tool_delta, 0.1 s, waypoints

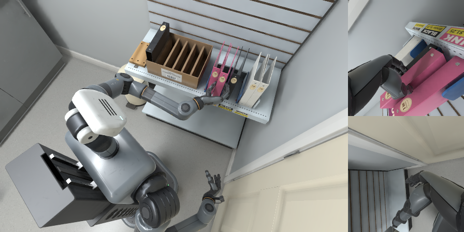R 211 1144 158, -9 17 98, 60 80 -8, 96, tips 17 -13 122, 29 106 123, 6 107 125, -18 107 121. L 224 834 540, 41 -10 91, -91 -5 41, 30, tips 17 -24 123, 26 -71 125, 6 -70 124, -15 -69 121. Base. Camera 1752, 0 91 41, 100 0 0

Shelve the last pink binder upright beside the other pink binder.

R500500500499500499500 L511499499497497501486t504466488i498521494m500509497r501506498 B500500500
